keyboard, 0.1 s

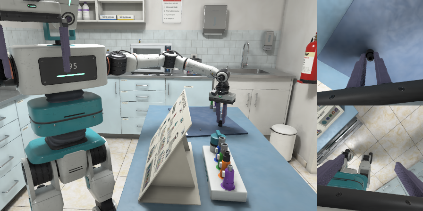R -310 90 593, 0 100 0, -78 0 -62, 128. L 348 453 1177, 8 99 12, -83 0 56, 19. Base. Camera 495, 0 30 95, 100 -1 0

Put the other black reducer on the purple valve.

L> x19
